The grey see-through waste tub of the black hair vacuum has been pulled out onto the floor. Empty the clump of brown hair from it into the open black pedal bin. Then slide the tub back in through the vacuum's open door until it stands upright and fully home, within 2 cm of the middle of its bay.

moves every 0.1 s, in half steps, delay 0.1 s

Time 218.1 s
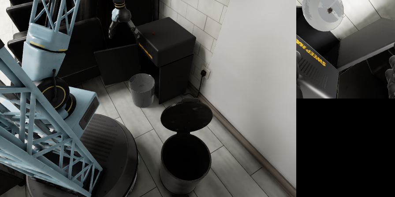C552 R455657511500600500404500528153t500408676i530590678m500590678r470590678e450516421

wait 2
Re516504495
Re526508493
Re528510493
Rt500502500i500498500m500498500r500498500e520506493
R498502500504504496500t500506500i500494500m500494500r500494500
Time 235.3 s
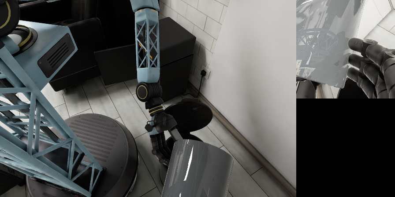C552 R515667310532544416423564504000t500491673i530512676m500514678r470513678e485551445

R472524509465482512500i500489495
R475522515464482510500
R477518519464482508500
R483516521468484504500
R487514517474488501500i500491497
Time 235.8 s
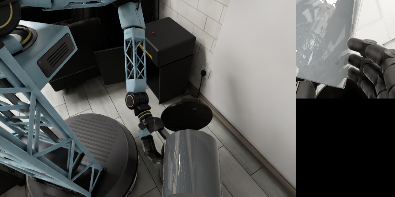C552 R509673312543522413418550473000t500491673i530510676m500513678r470514678e472571450

R492506508484494501500
R496502504i500494497r500493498
hold
R500500500498500496500t500519489i500494498m500488495r500489497
hold
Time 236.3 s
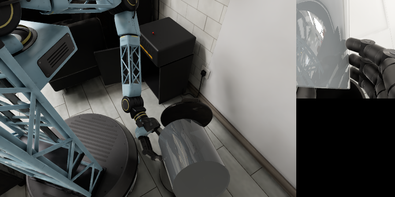C552 R507674315548513413419545462000t500492673i530508675m500513678r470516678e468578450

hold
hold
R480488509500502498500
R457478520498504498500
R430466534496508498500e491456522
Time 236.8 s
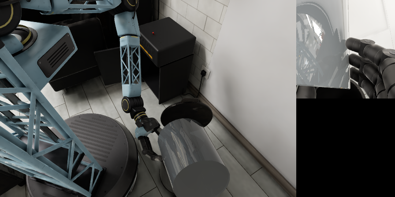C552 R506674315547512413419545463000t500492673i530508676m500513678r470515678e468577451

R414462538496514496500e495446522
R408458545494516496500i500495498e495438524
R408458547494516496500
R410460551494516498500
R413462557494516498500
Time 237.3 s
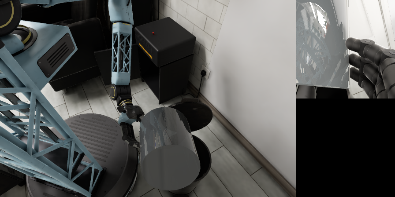C552 R485664326538510408416545470000t500492673i530508676m500513678r470515678e465564457

R415464564496516496500e499440512
R420468572498514496500
R428472580502510496500
R436476589504506494500
R447482597508500494500
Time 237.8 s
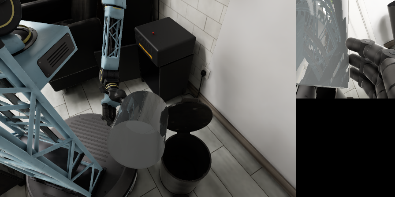C552 R463655344529510405414546479000t500492673i530508676m500513678r470515678e461547462

R457490602512496493500
R465498606516492491500i500496498r500489496e449442523
R476506609518488491500
R486514609521484489500
R490520609523480489500
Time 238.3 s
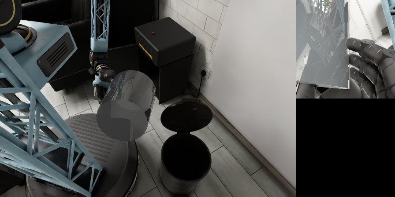C552 R453654371535520408417553480000t500492673i530509676m500513678r470514678e448531468

R493526604525478489500
R497532602528478491500e431476516
R501536598530478490500i500493498r500491498e433480513
R503540596530478490500
R501544594530476490500
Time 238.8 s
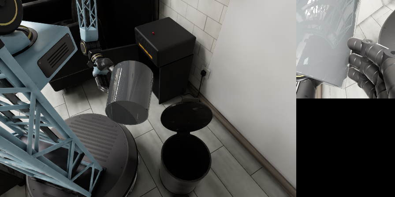C552 R453662398553538424426565481000t500492673i530511677m500513678r470514677e429523473

R499548590530476492500
R498552588532478494500
R496554586534480496500
R494558586536480496500e426520504
R490560587536480498500
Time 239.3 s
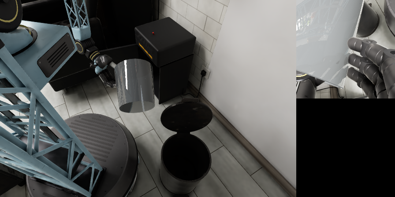C552 R453676423567553448433573488000t500491673i530511677m500513678r470513678e408525476

R486562587534482500500
R482562585534484500500t500521488i500491496r500493498
R480566583534486502500
R480566583532486502500e438544495
R480566583532488504500
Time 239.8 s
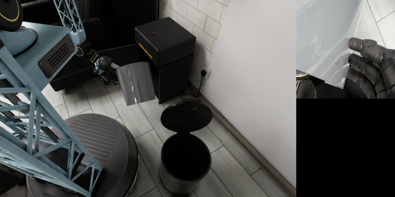C552 R449693446572566477433574502000t500491674i530512677m500513678r470513678e390533475

R480566581532488504500e470546496
R480564583532490506500e480550495
R488562585534490508500e486550495
R496560588534490508500
R505560590533490510500
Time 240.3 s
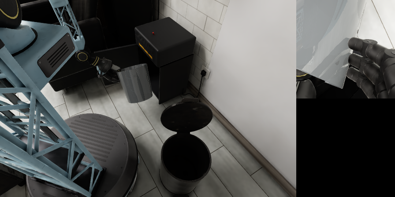C552 R444712471568573506428566519000t500491674i530512677m500513678r470512678e382549474

R517556591531490510500t500521487r500495499
R527550589531490510500e546552500
R541544588531492510500
R551540590531492512500
R560534587531490512500
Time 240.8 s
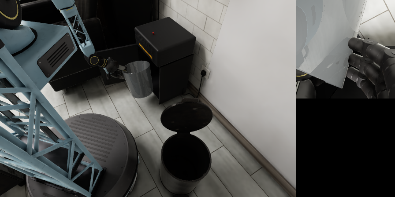C552 R449725493561574528421553530000t500491674i530512677m500513678r470512678e390559474

R564526581529490511500
R557516561522492509500
R544508540516494505500
R525502519
R510500507
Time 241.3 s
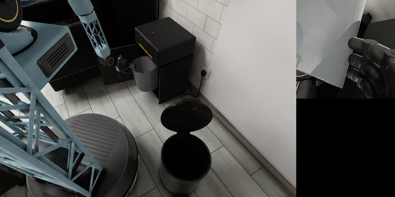C552 R462731512552571547415538536000t500491674i530512677m500513678r470512678e410568472

hold
hold
R502498498
hold
R512502505502500500500
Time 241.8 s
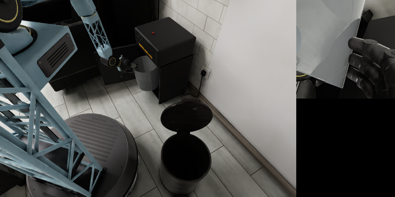C552 R463732513551571549414538535000t500491673i530512677m500513678r470512678e411568472

R531510518502498500500
R550516532502498500500
R562516539502496502500
R570514542504496502500
R576514540504496502500
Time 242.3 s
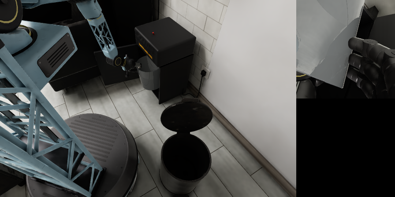C552 R472735519549571550413535535000t500491673i530512677m500513678r470512678e419573470

R576514540504496502500
R578510540
R566510531502498500500
R543506522502498500500
R521504511
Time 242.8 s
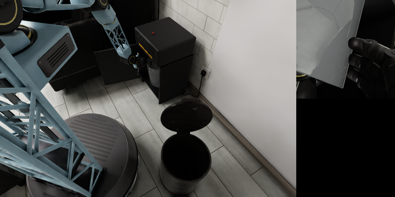C552 R492739530547571553412532534000t500491673i530512677m500513678r470512678e434581464

hold
hold
hold
hold
R500500500500500500500t500511494i500495498m500494497r500498499
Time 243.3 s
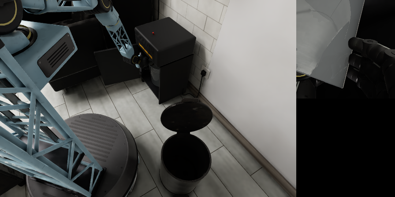C552 R494740531546571554411532534000t500491673i530512677m500513678r470512678e436583463

Rt500500501i500499500m500499500r500499500
Rt500499500i500501500m500501500r500501500
hold
Rt500500499i500501500m500501500r500501500
Rt500500499i500502500m500501500r500502500
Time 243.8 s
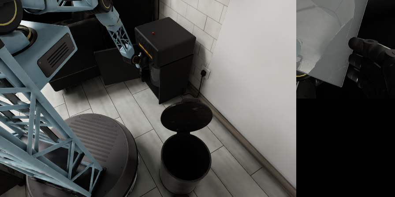C552 R495740531546571554411531534003t500489674i530514677m500515678r470513678e436583463

Rt500495499i500505500m500505499r500505499
Rt500487500i500511500m500509499r500509499
Rt500486502i500512501m500510500r500509500
Ri500507501m500506501
Ri500501501m500502501
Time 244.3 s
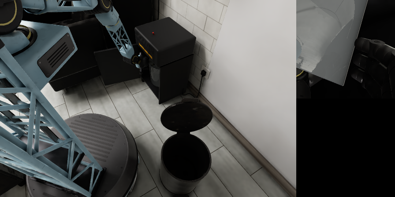C552 R494740531546571554411532534023t500478675i530525678m500524678r470522678e436583463

Rr500502500
R500500500502498498500t500495500i500502500m500502500r500504500
R500502500502496492500t500492500i500506500m500506500r500507500
R496494494503492484500t500489500i500510500m500509500r500510500
R489474489507488478500t500488500i500511500m500511500r500511500
R481454479507488476500t500488500i500512500m500511500r500512500e449480521
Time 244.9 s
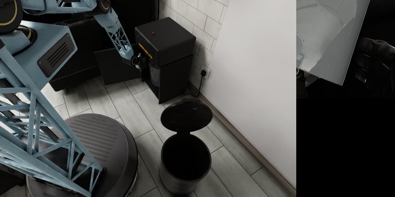C552 R494739531548567556412536531039t500468676i530530678m500530678r470530678e434584463

R465440472503492480500t500488500i500512500m500512500r500512500e441454529
R450442462501496486500t500491500e441446529
R438456457500498492500e443452525
R426478454
R420492456
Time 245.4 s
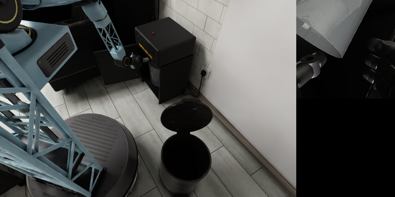C552 R484726523552559562416548526068t500454676i530545678m500545678r470544678e420574469

R418504454500500500500
R418510454498500502500
R428508462
R446504471
R469502482
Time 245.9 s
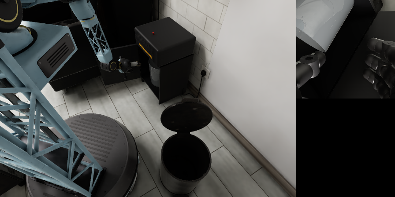C552 R463726511552560561416548525069t500453676i530545678m500545678r470545678e408571471

R486500493
hold
R500500500
hold
hold
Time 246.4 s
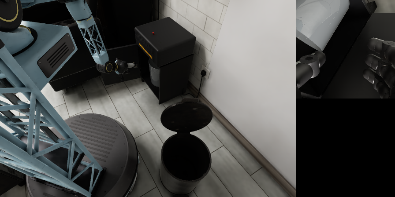C552 R459726509552560561416548525069t500453676i530545678m500545678r470545678e405571472

hold
hold
hold
hold
hold
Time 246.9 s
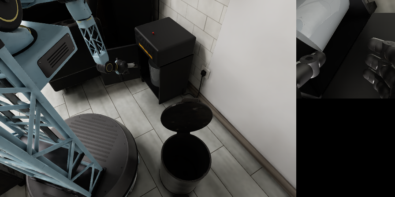C552 R459727509552560561416548525069t500453676i530545678m500545678r470545678e405571472

done
